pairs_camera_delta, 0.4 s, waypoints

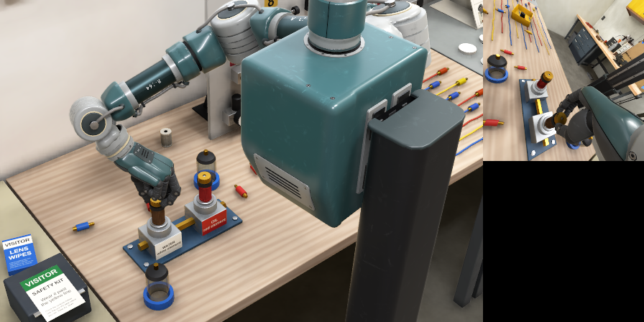R -168 72 1490, 0 78 63, 99 6 -8, 17, tips 14 30 124, 25 61 126, 6 62 125, -10 42 56, -22 42 51. Base. Camera 1136, 1 -78 -63

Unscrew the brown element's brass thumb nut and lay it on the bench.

position x=+1 y=+1 z=+1 rotation rx=+0.5 ry=-42.3 rz=-34.3 grip=-15 thumb thumb_x=+2 thumb_y=+22 thumb_z=-8 index index_x=-3 index_y=-13 index_z=-4 middle middle_x=+0 middle_y=-11 middle_z=-4 ring ring_x=+0 ring_y=+1 ring_z=-1 little little_x=+1 little_y=-1 little_z=+0 | base forward=+0 left=+0 turn_left=+0.0
